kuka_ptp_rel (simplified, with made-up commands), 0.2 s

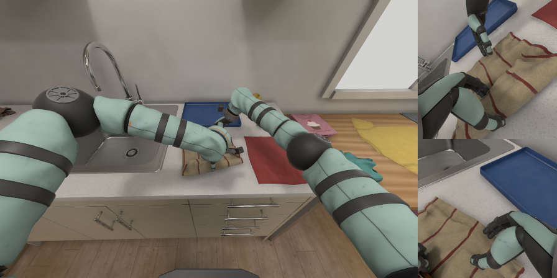R joints 86 22 -53 37 120 -96 46, 609 -31 938, -59 24 -77, 79 39 -48, 42, tips 12 12 105, 18 67 105, 4 67 105. L joints 107 32 -97 102 96 -92 146, 483 -4 929, -10 -6 -99, -94 -32 11, 46, tips 13 -10 105, 18 -68 105, 3 -70 105. Torso joints 234. Base. Head 0 35. Camera 154 0 1364, 73 0 -68, 0 -100 0

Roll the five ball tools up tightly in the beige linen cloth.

R: GRIP(44.4)
L: PTP_REL {A1 -0.59, A2 0.68, A3 0.79, A4 -0.61, A5 0.68, A6 0.98, A7 -1.94}
L: GRIP(43.0)
L: SET_thumb({thumb_x 0.1, thumb_y -1.5, thumb_z 0.1})
L: SET_index({index_x 0.0, index_y 1.4, index_z 0.1})
L: SET_middle({middle_x 0.0, middle_y 2.0, middle_z 0.1})
